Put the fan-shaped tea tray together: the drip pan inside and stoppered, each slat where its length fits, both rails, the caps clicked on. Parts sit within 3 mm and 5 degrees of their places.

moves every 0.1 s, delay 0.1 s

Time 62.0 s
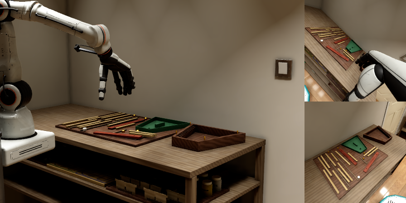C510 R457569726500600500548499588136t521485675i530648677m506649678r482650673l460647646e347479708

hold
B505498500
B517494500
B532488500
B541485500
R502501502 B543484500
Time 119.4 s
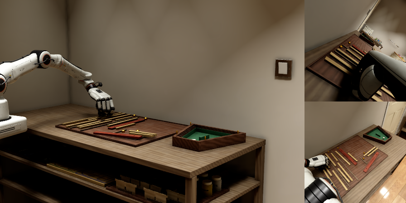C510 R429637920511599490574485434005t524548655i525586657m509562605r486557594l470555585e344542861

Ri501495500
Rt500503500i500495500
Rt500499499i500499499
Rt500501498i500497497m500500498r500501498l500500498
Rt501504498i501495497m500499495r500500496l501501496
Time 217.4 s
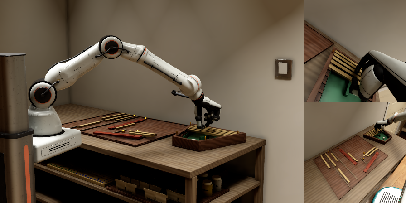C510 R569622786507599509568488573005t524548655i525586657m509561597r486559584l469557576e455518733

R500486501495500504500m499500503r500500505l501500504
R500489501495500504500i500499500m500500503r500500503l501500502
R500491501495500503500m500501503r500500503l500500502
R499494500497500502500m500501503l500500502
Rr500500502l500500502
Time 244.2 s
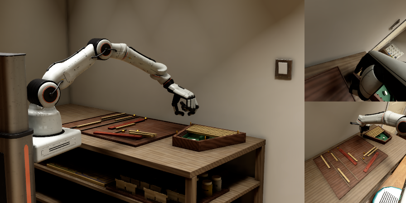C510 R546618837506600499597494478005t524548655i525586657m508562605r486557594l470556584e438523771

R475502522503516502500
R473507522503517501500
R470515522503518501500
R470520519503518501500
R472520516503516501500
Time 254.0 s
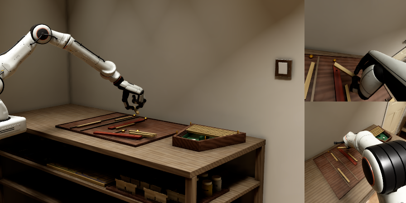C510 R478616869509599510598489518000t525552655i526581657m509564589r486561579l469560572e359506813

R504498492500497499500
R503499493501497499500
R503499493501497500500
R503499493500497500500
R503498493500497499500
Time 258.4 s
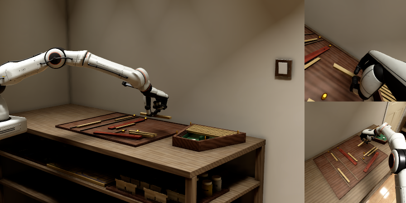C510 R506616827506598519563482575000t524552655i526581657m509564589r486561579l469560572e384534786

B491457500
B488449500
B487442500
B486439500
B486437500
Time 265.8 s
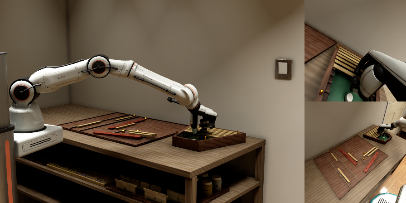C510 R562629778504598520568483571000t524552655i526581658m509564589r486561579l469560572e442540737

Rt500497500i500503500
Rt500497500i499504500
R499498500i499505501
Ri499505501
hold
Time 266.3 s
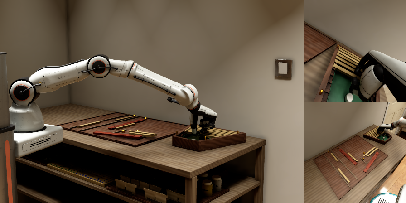C510 R562629778504598520568483571005t524548655i525585657m509564589r486561579l469560572e442540737

Ri500502500
R498497500
R496492501
R490485504499500500500i500499500m500499503r500499502l500499502
R482476508498500501500m500498509r501496505l500498505
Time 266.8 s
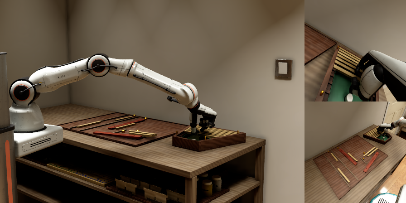C510 R561627778504598520568483571007t524548655i525588657m509564589r486561580l469559572e442538737

R475475511496500501500i500498499m500497511r501495506l501496506
R469480513495500501500m500499510r500498508l501498507
R465488516495499502500m500500503r499500506l501500505
R462494517495499502500m500500503r499500504l500501504
R459498519494499502500m500500503r500500503l500500502
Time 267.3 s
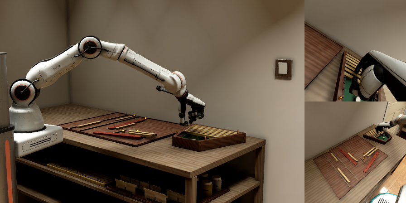C510 R546618785503599513569489572005t524548655i525586657m509561601r486557590l469556581e432519741

R456498520494499503500r500500503l500500502
R454498522494499503500m500501503r500500503l501499502
R454498521493499502500
R453499522493499502500
R454498521494499503500
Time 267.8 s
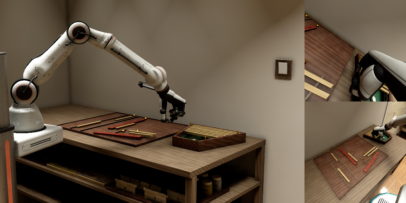C510 R524618795500600503568498573005t524548655i525586657m509562605r486557594l470556584e418503748

R454499521494499503500
R455500521493499502500
R457505520494499502500
R459512519494499503500
R466519516495499502500
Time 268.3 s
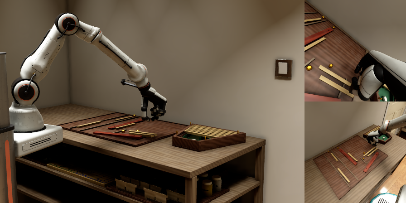C510 R498620806496599490568510573005t524548655i525586657m509562605r486557594l470556584e404493753

R475524512497499501500
R484522506498499501500
R493515502
R498508500
hold
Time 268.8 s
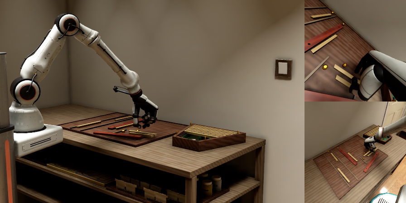C510 R488631811494599485566515573005t524548655i525586657m509562605r486557594l470556584e403494758

hold
R499499500
R499499500
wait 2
R498502500502500499500
R497506500504500497500
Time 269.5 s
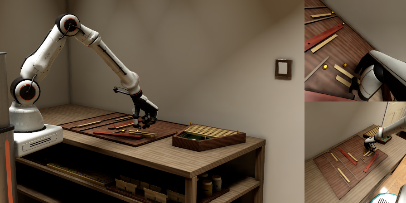C510 R488631811494599485566515573005t524548655i525586657m509562605r486557594l470556584e404495758

R497508499504500497500
R498507498503500497500
R499506498
R499504499
hold
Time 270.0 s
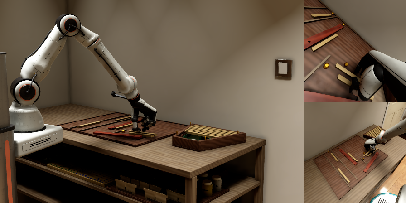C510 R488635811499600490567508574005t524548655i525586657m509562605r486557594l470556584e404495758

hold
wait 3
Rt500505500i500495500
hold
Ri500495500
Rt500503500i500495500
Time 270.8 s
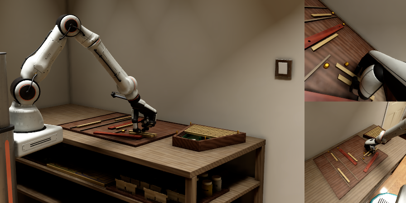C510 R488636811499600491567508574000t524551655i525583657m509562605r486557594l470556584e405495758

Rt500498500i500498500
Rt501500498i501498498m500500499r500500499
Rt501503497i501496497m500500496r500500496l501501497
Rt501506498i501494497m500499495l501501496
Rm500500495r500500496
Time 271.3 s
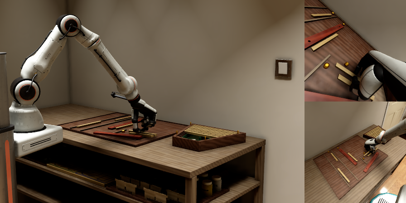C510 R488636811499600491567508574000t525551654i526581656m509562603r486557591l470556583e405495758

Rm500500495r500500496l501501496
Ri501495498m500500496r500500496
Rm500500496r500501496l500501497
Rm500500496r500501496l500500497
R499497500m500500496r500501496l500501497
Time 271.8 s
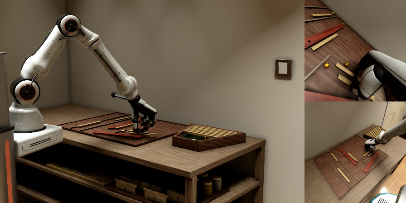C510 R488636811499600491567508574000t525552655i526581657m509562595r486557585l470558577e405495758

R499493500m500500496r499501496l500501497
R502486498
R507478495m500502498r499502498l500501498
R517472491502500499500
R527471485503500498500
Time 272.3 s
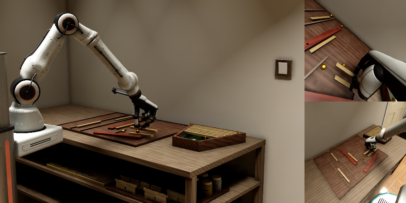C510 R490628810499600491567507574000t525552655i526581657m509563590r486559580l469559573e403493756

R536472480503500498500m500501499r500502499
R541475478504499498500
R545481476504499498500
R546489475504500498500
R546495476504500498500
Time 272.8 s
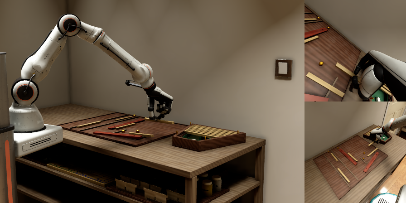C510 R511616799503600498566500575000t525552655i526581657m509564589r486561580l469559573e407495750

R546498476505500497500
R546499476505500497500
R546499475505500496500
R545499476505500496500
R542499477504500497500
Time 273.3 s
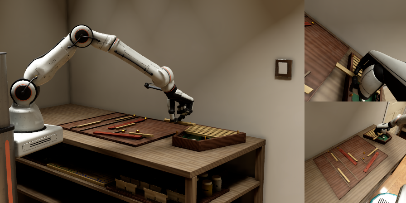C510 R535615787506600505565492575000t525552655i526581657m509564589r486561580l469559573e422507744

R540500479504500497500
R537503481504501497500
R530508484503501497500
R521513489502500497500
R511514495502500498500
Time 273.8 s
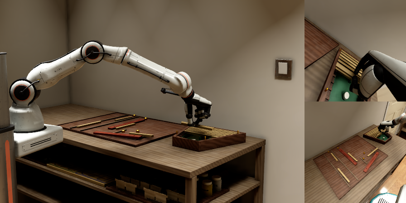C510 R557618776510599512565484575000t525552655i526581657m509564589r486561580l469559573e435524738

R504512498
R500506500
hold
hold
hold
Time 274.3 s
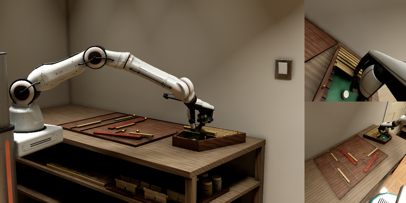C510 R560623775511598513564483574000t525552655i526581657m509564589r486561580l469559573e438530737

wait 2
R498503499
R497507499
R497510499
R498509499500499499500
R498506499
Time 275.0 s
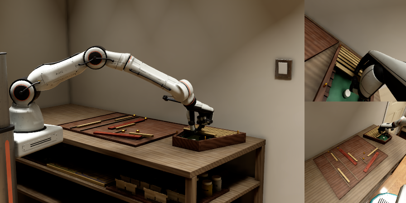C510 R559626775511598513564483574000t525552655i526581657m509564589r486561580l469559573e438530737

R499503499500500500500
R499501500
hold
hold
hold
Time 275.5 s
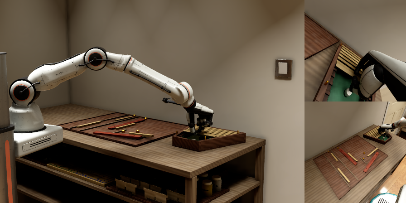C510 R559628775511598513564482575000t525551655i526581657m509564589r486561580l469559573e439531737

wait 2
R498500499500501500500
R497500499
R497500498
hold
R498499498
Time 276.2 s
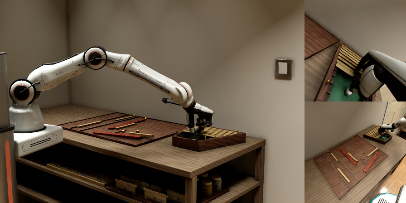C510 R559628774512598513565482574000t525551655i526581657m509564589r486561580l469559573e438530737

R497499499
R497499499
R498499499
hold
R499500500
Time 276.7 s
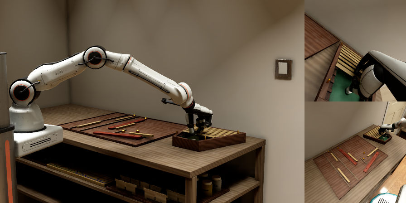C510 R558628774511598513565482574000t525552655i526581657m509564589r486561580l469559573e438530736

hold
R499500500
hold
R499500500
R499500500
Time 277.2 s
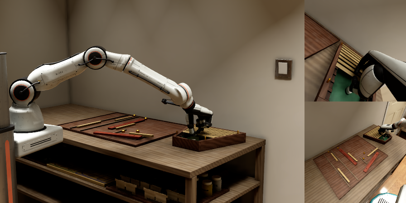C510 R558629774511598513565482574000t525552655i526581657m509564589r486561580l469559573e438530736

hold
hold
R499499500t500503499i500497499
Rt500500501i500499500
Rt500499500i500501500
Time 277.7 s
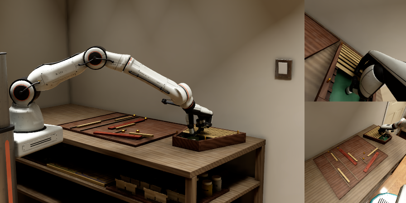C510 R558629774511598513565482574000t525552655i526581657m509564589r486561580l469559573e438530736

Rt500498500i500502500
Rt500497500i500503500
Rt500496500i500504500
Rt500498500
Rm500498506r500497504l500500503
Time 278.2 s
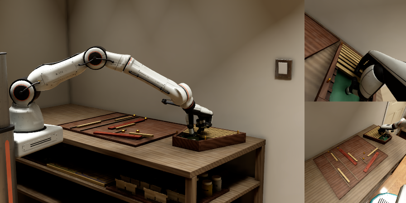C510 R558629774511598513565482574005t524548655i526584657m509564589r486561580l469559573e438530736

Ri499501499m500497510r500497509l501497507
Rt500500499m500498511r500500507l500498505
R498496500m500500509r500499504l501498507
R496491501m500500503r500500503l501499505
R490484506500497500500m499500503l501498504
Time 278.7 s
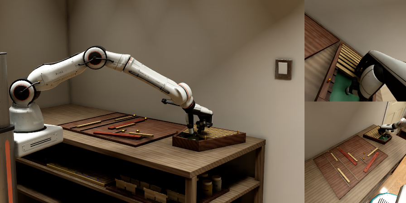C510 R558628774511598513565482574005t524548655i525586656m509561601r486559588l469557579e438530736

R480476512500494500500m499500503r500500503l500500502
R470476518500491501500r500500503l500500502
R461483523499489501500i500499500r500500503
R456492526499487501500m500501501r500499502
R454496528500486501500
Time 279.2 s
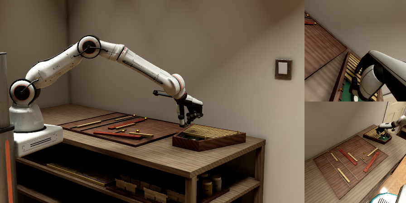C510 R543619783510599514553483583005t524548654i525587657m509561605r486558593l469556585e432518739

R453499528500485501500l501500500
R453500529500485502500
R454499528500486502500
R454499528500486502500
R453499529501486502500
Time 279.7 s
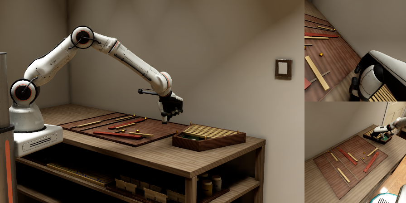C510 R519618798506599515530484594005t524548654i525586657m509561605r486557594l470556585e423508744

R453499529501486502500
R453499528500486501500
R454500528500486501500
R454500528500486502500
R454500528500486502500
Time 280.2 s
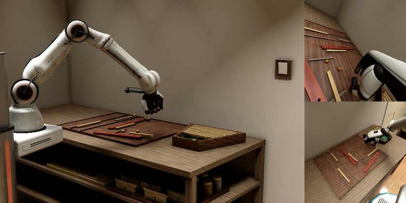C510 R497618813502599516507484598005t524548654i525586657m509561605r486557594l470556585e416501750

R454499529500486501500
R454499529500486501500
R454499528500486501500
R453499528500485501500
R454499528500486501500
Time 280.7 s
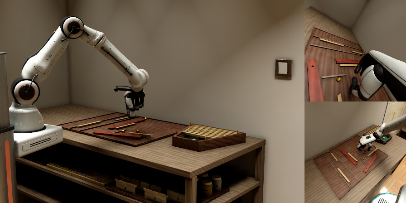C510 R472618828498599515482485597005t524548654i525586657m509561605r486557594l470556585e409497756

R454500528501486501500
R454499528501486502500i501499500
R454499528500486501500
R455499529500486501500
R454499529500486501500i499500500
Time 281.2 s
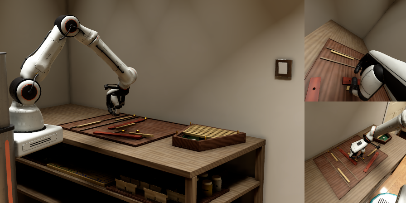C510 R447618844494599513457485589005t524548654i526586657m509562606r486557594l470556585e402496764

R455500527500487501500
R454501528501487501500
R455506528501486501500
R458514526501487501500
R463522522500489501500
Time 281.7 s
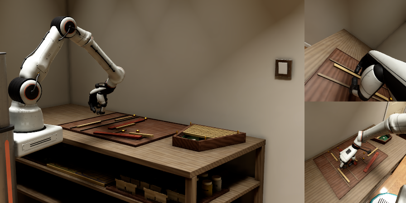C510 R420620861490599510433486573005t524548654i525586657m509562606r486557594l470556585e396497774

R473527516501492500500
R483525509501495500500
R493517503
R499509500
hold
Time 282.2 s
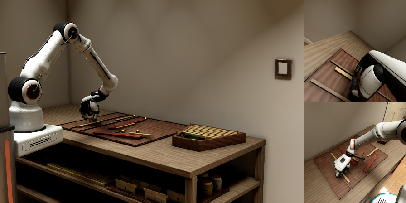C510 R409632868489599509426486565005t524548654i525586657m509562606r486557594l470556585e397504785

hold
hold
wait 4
R501500499
hold
Ri501500500
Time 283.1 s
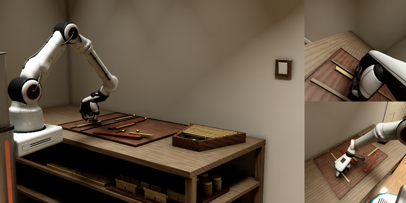C510 R409633868489599509426486566005t524548654i525586657m509562606r486557594l470556585e397505785

hold
hold
R500504498i499500500
R500509497501500500500
R500509498
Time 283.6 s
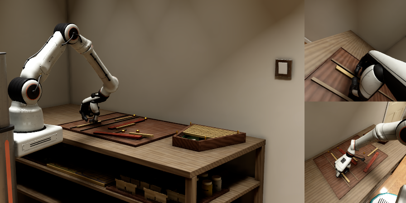C510 R410634868489599509426486566005t524548654i526586657m509562606r486557594l470556585e398505785

R500505499
R500502499
hold
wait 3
Rt500505500i500495500
hold
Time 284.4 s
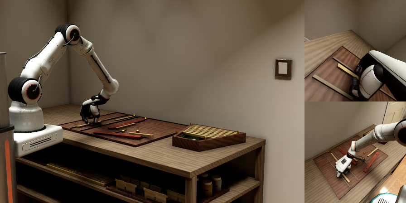C510 R410637867489599510426485565005t524548654i525586657m509562606r486557594l470556585e399506786

Ri501494500
Rt500503500i501494499
Rt500498500i500499499
R500500499t500500499i500498498m500500499l500500499
Rt500502498i500496498m500500496r500501496l500500496
Rt500503499m500499495r500500496l501500496
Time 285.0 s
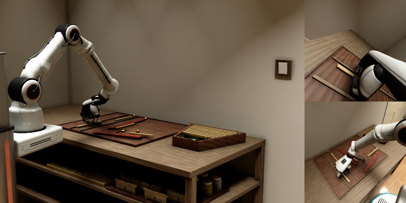C510 R410637867489599510426485565000t524551654i526581656m509562605r486557594l470556585e399506786

Ri501496499m500500495r500500496l501501496
Rm500500495r500500496l501501496
Rm500500496r500500496
Rm500500496r500501496l500501497
hold
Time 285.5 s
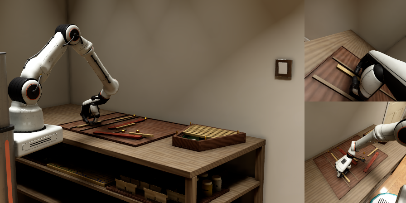C510 R410637867489599510426485566000t524551655i526580657m509562598r486557587l470557579e399506786

Rm500501498r499502498l500501498
hold
R500498499
R500494499
R502486498t500504498
R506478495500502500500t500503499i500497499m500501499r500501499
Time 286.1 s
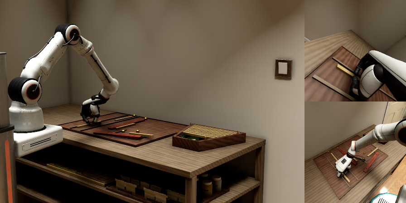C510 R410636867489599510426485566000t524553654i527577656m509562594r486559584l469558576e398506785

R515473490500505500500t500503499i500497499m500501497r500501498l500500499
R519477487500506500500t500502502i500498502m500499512r500498510l501497509
R512488491t500502502
Rt500503501
Rt500501499i500498499m500501502
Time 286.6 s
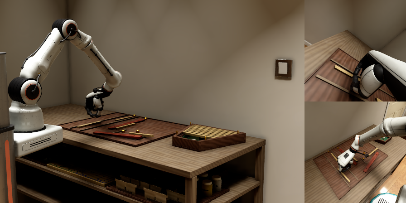C510 R416625863490599511430485570000t524556654i527575657m509561600r486557589l470556580e397500779

R499499499500500500500t500503498i500495497m500501498r500500499l500501498
Rt500502499i500496498m500500496r500500496l501501497
Rm500500495r500500496l501500496
R500499499m500500495r500500496l501501496
Rr500501497l500501497
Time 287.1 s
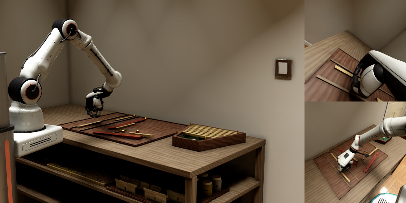C510 R416625863490599511430485570000t524557655i527574657m509562601r486557590l470556581e397500779

R499500500
R497502502500499500500t500499499i500502499m499500501r500500501l500500501
R493506504500497500500t500494500i499508500m500500503r500500503l500500502
R488511506500495500500t500491501i499511500m500498505r500498504l500500504
R485514508500494500500t500492500i499509500m500499505r500500503
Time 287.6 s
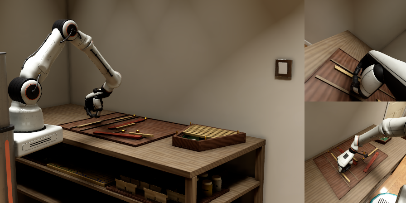C510 R415627864489599511429485569000t524555654i526577656m509562600r486557589l469557580e397501780

R489512507500496500500t500496500m500500503r500500503l500500502
R494507503500498500500m500501502l500499502
R497502500r500500502
R499500499l501499501
hold
